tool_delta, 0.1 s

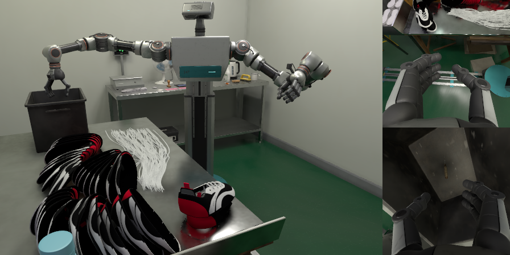R -778 336 1638, 0 100 -3, -100 -1 -8, 65, tips 0 -42 145, 23 41 147, 0 41 147, -23 41 147. L 431 293 1321, -64 66 -39, -43 12 90, 22, tips 0 21 145, 23 -19 146, 0 -19 147, -23 -19 146. Base. Camera 611, 0 32 95, 100 1 0

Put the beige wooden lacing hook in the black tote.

R503500456501500500501t500499500i500500500m500500500r500500500 L500500500500500500499t500500500i500500500m500500500r500500500 B500500500
